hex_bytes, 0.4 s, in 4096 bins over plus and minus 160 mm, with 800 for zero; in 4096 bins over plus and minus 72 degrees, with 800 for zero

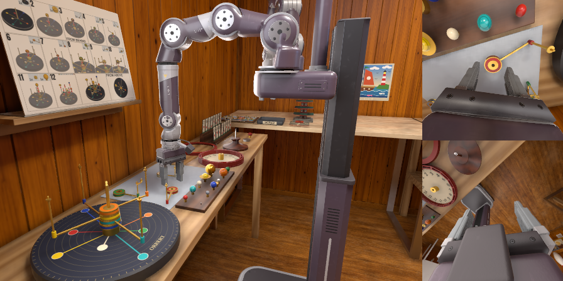R 309 129 1470, 0 100 0, 75 0 67, 94. L -142 376 902, 0 100 0, -72 0 -69, 56. Base. Camera 426, 0 24 97, 100 0 0

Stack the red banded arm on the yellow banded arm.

8008008008008008000008038137FE800800800674800800800
